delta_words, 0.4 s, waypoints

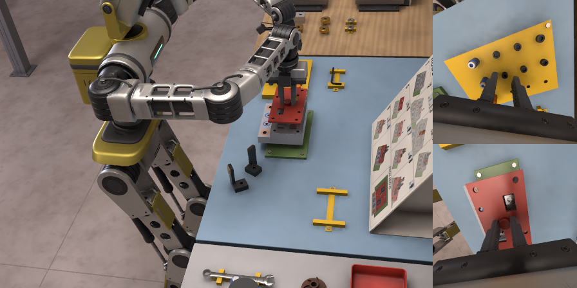R 83 1007 1341, 0 100 0, 97 0 -22, 21. L 100 1086 1621, 0 100 1, 71 0 70, 28. Base. Camera 2017, -8 65 76, 99 12 0

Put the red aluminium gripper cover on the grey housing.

R right 3 down 7 away 1 tipaway 0 close 21 L right 0 B500500500
